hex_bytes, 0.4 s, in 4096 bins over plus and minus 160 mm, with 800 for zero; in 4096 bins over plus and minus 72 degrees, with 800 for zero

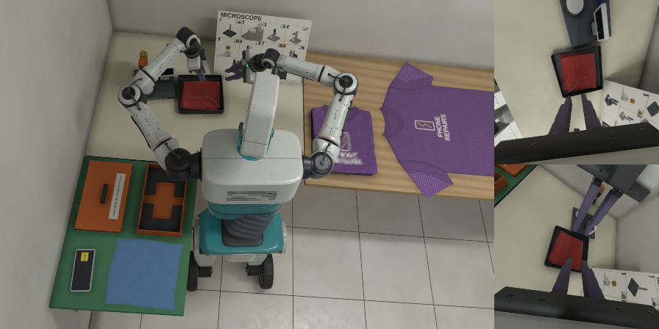R 87 1573 1268, -57 78 28, -8 -39 92, 24. L -24 1576 1262, 23 96 13, -5 -12 99, 24. Base. Camera 1789, 9 88 47, 99 -10 0

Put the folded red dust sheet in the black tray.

done
